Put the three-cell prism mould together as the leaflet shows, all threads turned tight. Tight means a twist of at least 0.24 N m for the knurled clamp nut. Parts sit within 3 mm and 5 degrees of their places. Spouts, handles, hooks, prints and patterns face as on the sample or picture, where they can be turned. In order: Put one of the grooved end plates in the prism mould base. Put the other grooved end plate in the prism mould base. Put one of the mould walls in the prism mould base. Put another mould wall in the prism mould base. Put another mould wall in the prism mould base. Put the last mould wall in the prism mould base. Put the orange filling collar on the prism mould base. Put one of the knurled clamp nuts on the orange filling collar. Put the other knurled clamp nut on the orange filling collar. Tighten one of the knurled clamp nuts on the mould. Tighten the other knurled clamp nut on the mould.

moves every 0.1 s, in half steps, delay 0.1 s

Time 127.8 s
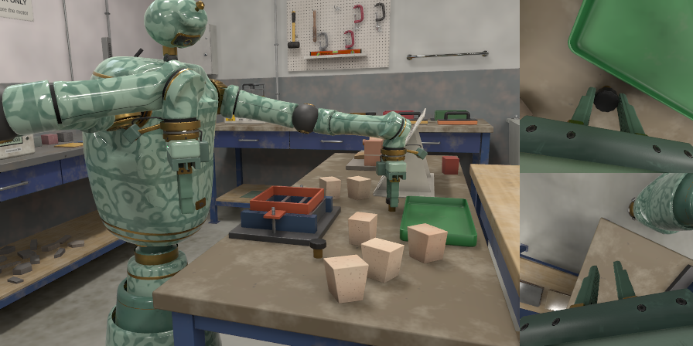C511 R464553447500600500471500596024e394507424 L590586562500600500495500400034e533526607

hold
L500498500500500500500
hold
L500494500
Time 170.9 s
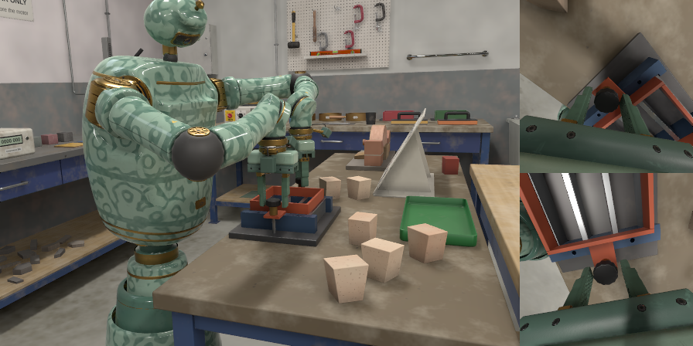C511 R504570509500600501596500473045e470528446 L526570568500600500527500404044e531500638

L498500501
R498498501499500498486 L498500501500500500486
L500498500
hold
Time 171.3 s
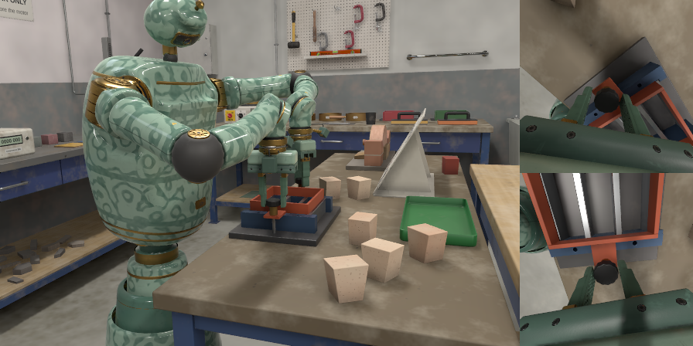C511 R504570510500600501597500478035e470529446 L525570568501600500531500405044e531499638

hold
hold
R502498499500500500494
hold
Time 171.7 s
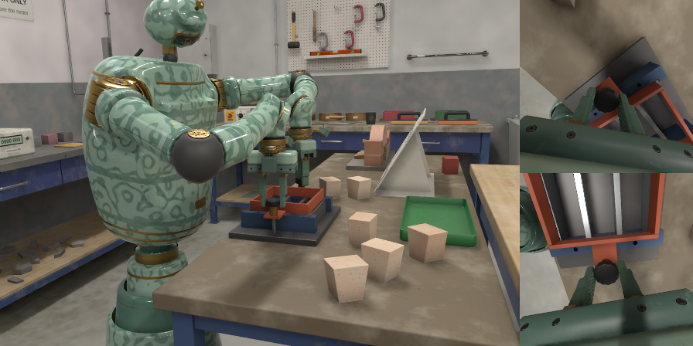C511 R504570510500600501597500478035e470529446 L525570568501600500531500405035e531499638

hold
L498500501500500500494
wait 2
R502498499500546500500 L498500501500546500500e500518503
R502498499500590500500 L498500501501590502500
R502498499500610500500 L498500501503608500500
R500498497500612500500 L498500501503610500500
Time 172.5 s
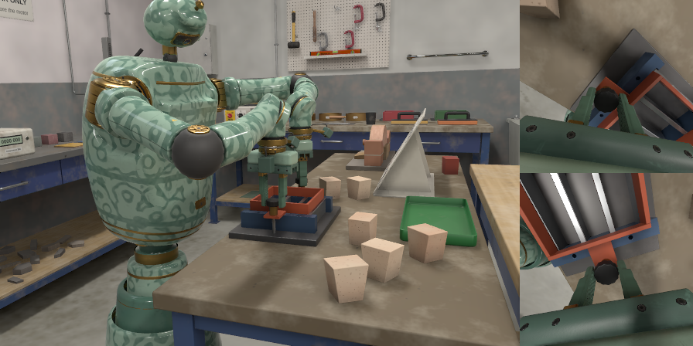C511 R504570510500600501586500449035e470526446 L526570568501600500500500400034e531502638

R500498497498610501500e504470495 L498500501503610500500
R500498500498610501500 L498500501503610500500
R500498500500610500500 L500500503504610499500
R500498500500612500500 L500500503503610498500
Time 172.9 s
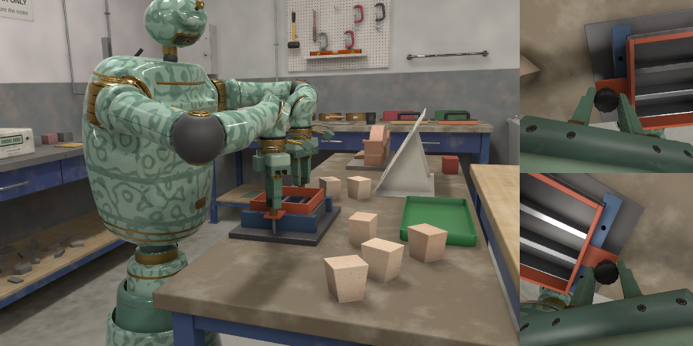C511 R504570510500600501522501403035e471519444 L525570567500600499428499431034e531507639

R500498500500612500500 L500500503503610498500
R500498500500610500500 L500500503503610498500e499528498
R500498500500610500500 L500500503503610498500
R500498500500610500500 L500500503502610496500
